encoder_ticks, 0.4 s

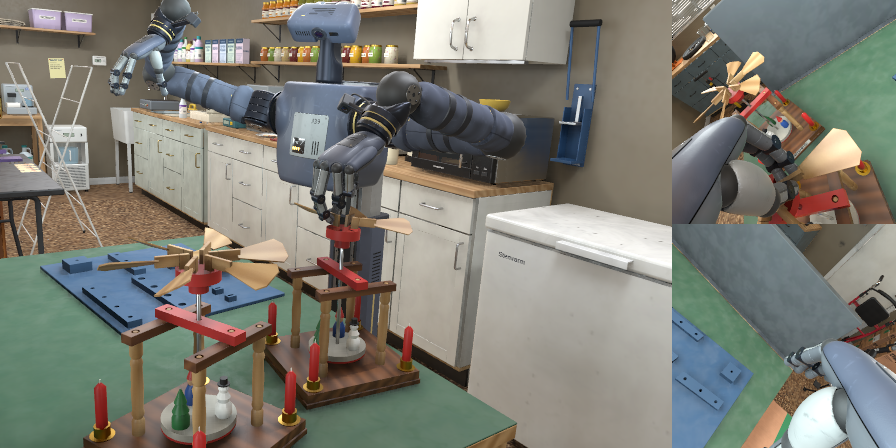R joints 114 56 -70 115 88 -102 57, 461 -228 412, 0 0 -100, 100 0 0, 96, tips 15 -12 123, 21 106 124, 4 106 125, -13 107 122, -28 104 102. L joints 98 80 -84 93 90 -64 7, 552 467 258, 4 -4 -100, -99 11 -5, 0, tips 15 -40 124, 24 -56 125, 7 -56 126, -10 -43 55, -22 -42 51. Torso joints 701. Base. Camera 1237 1057 466, -74 -63 -24, -66 75 5
3349,2687,1252,3356,3045,893,2701,96,15,-12,123,21,106,124,4,106,125,-13,107,122,-28,104,102,3159,2963,1093,3101,3068,1322,2127,0,15,-40,124,24,-56,125,7,-56,126,-10,-43,55,-22,-42,51,701,0,0,2048

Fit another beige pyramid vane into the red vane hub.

3347,2689,1252,3359,3044,894,2702,96,15,-12,123,21,106,124,4,106,125,-13,107,122,-28,104,102,3168,2959,1079,3029,3231,1301,1853,0,16,-55,119,22,-48,123,6,-48,122,-10,-43,56,-22,-41,50,703,0,0,2048
